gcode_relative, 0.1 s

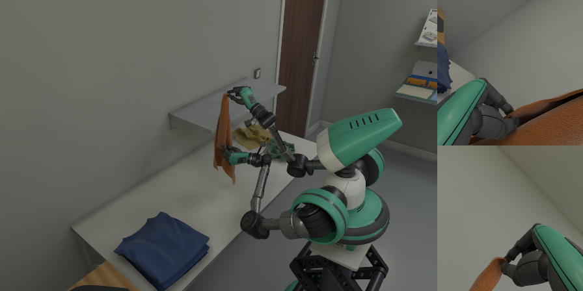R 621 -33 615, 99 -6 -15, 15 -1 99, 0, tips 16 40 124, 17 53 126, 6 45 63, -10 43 56, -22 42 51. L 619 20 355, 98 -17 14, -17 -99 0, 0, tips 16 -40 125, 16 -52 126, 6 -43 66, -10 -40 59, -21 -39 53. Base. Camera -211 1018 1170, 55 -64 -53, -76 -64 -2

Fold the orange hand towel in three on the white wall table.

T2 G91 G1 X0.0 Y0.0 Z0.0 A0.0 B0.0 C0.0 S0.5
